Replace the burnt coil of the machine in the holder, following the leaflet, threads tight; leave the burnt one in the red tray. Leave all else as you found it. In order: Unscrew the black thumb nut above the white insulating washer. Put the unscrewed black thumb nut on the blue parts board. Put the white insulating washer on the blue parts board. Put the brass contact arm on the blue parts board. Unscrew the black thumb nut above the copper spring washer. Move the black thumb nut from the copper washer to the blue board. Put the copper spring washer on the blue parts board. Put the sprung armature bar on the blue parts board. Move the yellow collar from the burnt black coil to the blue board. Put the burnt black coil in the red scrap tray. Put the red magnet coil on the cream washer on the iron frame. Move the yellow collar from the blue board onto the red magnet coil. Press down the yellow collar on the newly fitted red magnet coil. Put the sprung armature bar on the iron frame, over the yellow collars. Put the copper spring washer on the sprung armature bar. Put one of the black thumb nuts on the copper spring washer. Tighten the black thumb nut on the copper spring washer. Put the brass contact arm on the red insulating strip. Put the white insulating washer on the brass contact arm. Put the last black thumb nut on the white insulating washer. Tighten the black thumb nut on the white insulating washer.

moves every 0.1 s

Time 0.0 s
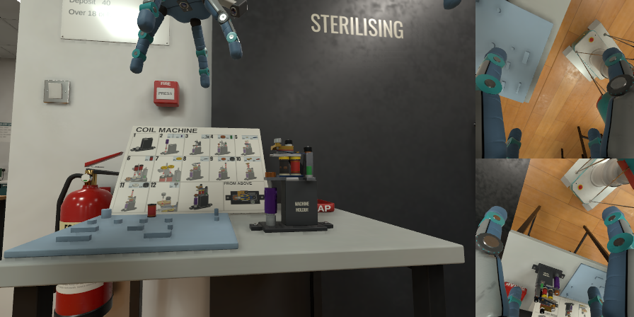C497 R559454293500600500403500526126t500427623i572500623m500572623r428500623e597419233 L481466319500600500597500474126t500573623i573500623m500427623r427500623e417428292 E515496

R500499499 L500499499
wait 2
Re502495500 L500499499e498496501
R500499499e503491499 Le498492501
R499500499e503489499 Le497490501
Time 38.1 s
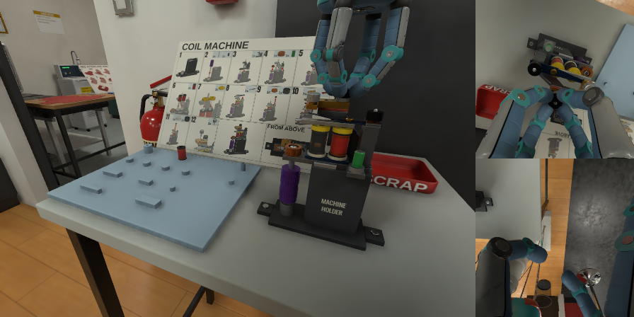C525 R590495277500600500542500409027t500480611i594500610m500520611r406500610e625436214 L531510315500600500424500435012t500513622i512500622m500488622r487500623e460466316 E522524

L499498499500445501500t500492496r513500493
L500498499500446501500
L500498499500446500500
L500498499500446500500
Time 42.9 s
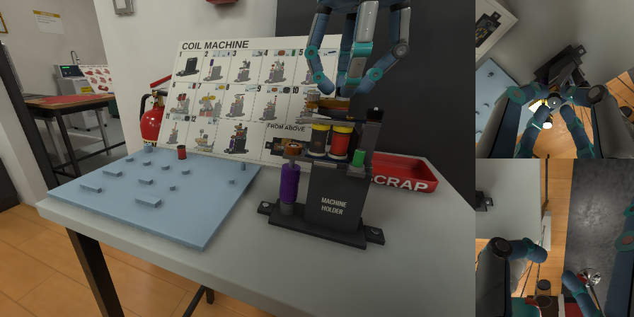C525 R590494277500600500542500409027t500480611i594500610m500520611r406500610e625436214 L531509315500600500593500464021t500517623i518500623m500482623r482500623e460462315 E522524

L499499499500552500500
L500499499500552500500
L500499499500551499500
L500498499500551499500
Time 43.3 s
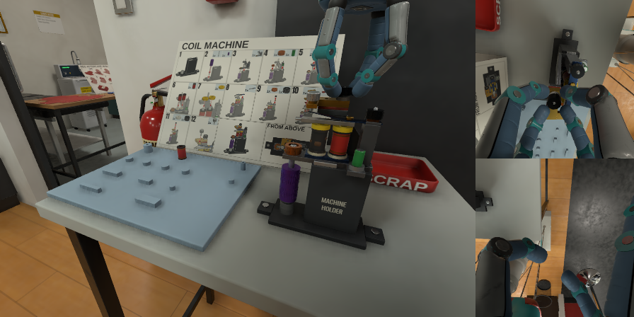C525 R590494277500600500542500409027t500480611i594500610m500520611r406500610e625436214 L531509315500600500541500409021t500517623i518500623m500482623r482500623e460464316 E522524

L499498499500552500500
L500499499500552500500
L500499499500552499500
L499498499500552499500
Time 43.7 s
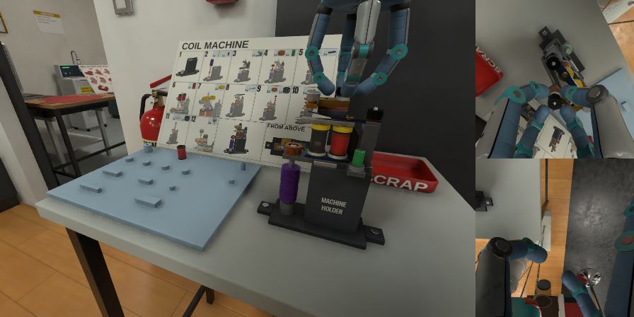C525 R590494277500600500542500409027t500480611i594500610m500520611r406500610e625436214 L531509315500600500464500407021t500517623i518500623m500482623r482500623e460465316 E522524

L499498500500551500500
L500499500500551500500
L500499499500552499500
L500499499500552499500
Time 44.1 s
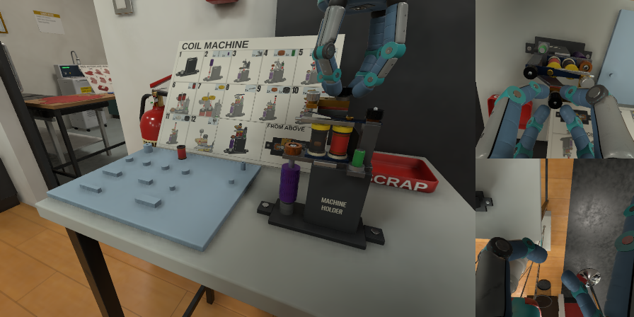C525 R590494277500600500542500409027t500480611i594500610m500520611r406500610e625436214 L531509315500600500413500450021t500517623i518500623m500482623r482500623e460467316 E522524

L499498499500548500500
L500498499500530500500
hold
hold
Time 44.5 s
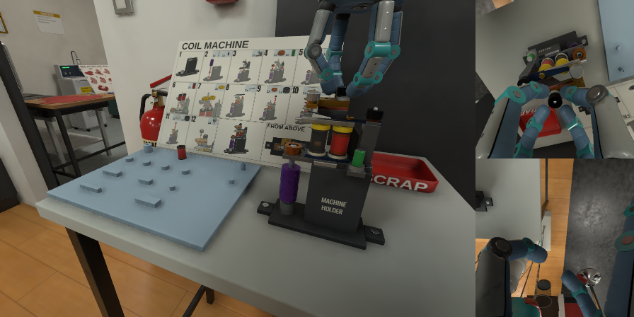C525 R590494277500600500542500409027t500480611i594500610m500520611r406500610e625436214 L531509315500600500400500493021t500517623i518500623m500482623r482500623e461467316 E522524

L499499499500500500500
hold
Lt500496500i495500500m500504500r505500500
L500498499501497500500t500495500i494500500m500505500r506500500
L500498499501493500500t500495500m500505500
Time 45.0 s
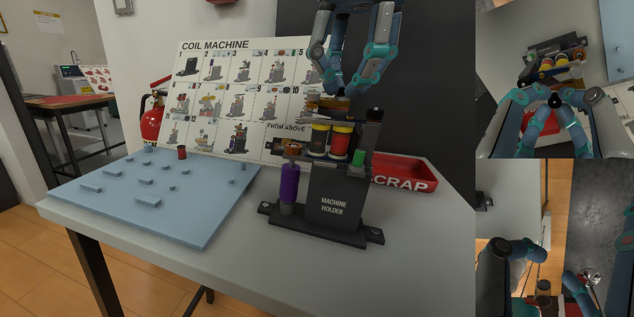C525 R590494277500600500542500409027t500480611i594500610m500520611r406500610e625436214 L531509315500600500400500492016t500515623i515500624m500485623r485500624e461467316 E522524

L500498499500487500500t500498499i496500498m500503498r504500498
L499499499500480500500t500495497i492500495m500508496r509500495
L499499499500466500500t500492495i487500492m500512493r514500492
L500498499500453500500t500491495i486500492m500513493r514500492
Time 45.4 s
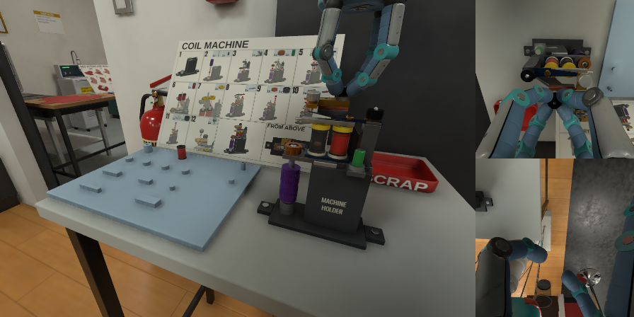C525 R590494277500600500542500409027t500480611i594500610m500520611r406500610e625436214 L531509315500600500413500452010t500512622i512500622m500488622r488500622e460467316 E522524

L500498499500447500500
L499498499500446500500i487500493
L499498499500446501500
L499498499500446501500
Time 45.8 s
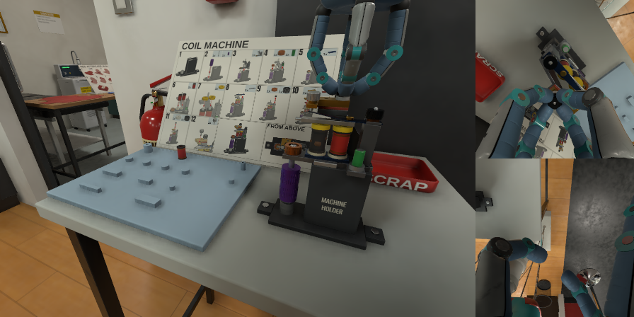C525 R590494277500600500542500409027t500480611i594500610m500520611r406500610e625436214 L531509315499600500475500403010t500512622i512500622m500488622r488500622e460465316 E522524

L499498498500446500500
L499498498500445500500
L499498498500446501500
L499498498500446501500
